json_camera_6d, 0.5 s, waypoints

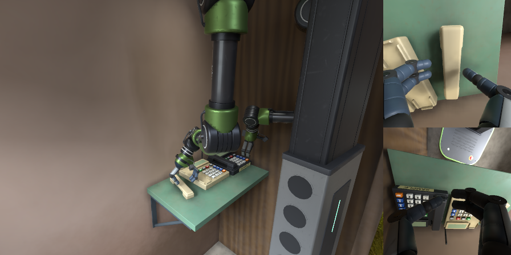R 289 148 1043, -11 96 26, -50 17 -85, 14, tips 0 -16 130, 12 15 130, -12 15 131. L -33 265 973, 1 95 30, -92 13 -37, 56, tips 0 37 135, 12 -36 136, -12 -36 136. Base. Camera 1392, 0 -95 -30
{"right": {"position": [0.289, 0.148, 1.043], "rotation": [0.857, 0.225, -0.464, -0.503, 0.170, -0.847], "gripper": 0.014, "thumb": [0.000, -0.016, 0.130], "index": [0.012, 0.015, 0.130], "middle": [-0.012, 0.015, 0.131]}, "left": {"position": [-0.033, 0.265, 0.973], "rotation": [0.393, 0.273, -0.878, -0.920, 0.132, -0.370], "gripper": 0.056, "thumb": [0.000, 0.037, 0.135], "index": [0.012, -0.036, 0.136], "middle": [-0.012, -0.036, 0.136]}, "base": [0.000, 0.000, 0.000]}

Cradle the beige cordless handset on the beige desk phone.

{"right": {"position": [0.415, 0.168, 0.995], "rotation": [0.322, 0.287, -0.902, -0.947, 0.094, -0.308], "gripper": 0.014, "thumb": [0.000, -0.016, 0.130], "index": [0.012, 0.015, 0.131], "middle": [-0.012, 0.015, 0.131]}, "left": {"position": [-0.051, 0.267, 0.989], "rotation": [0.524, 0.253, -0.813, -0.852, 0.163, -0.498], "gripper": 0.056, "thumb": [0.000, 0.037, 0.135], "index": [0.012, -0.036, 0.136], "middle": [-0.012, -0.036, 0.136]}, "base": [0.000, 0.000, 0.000]}
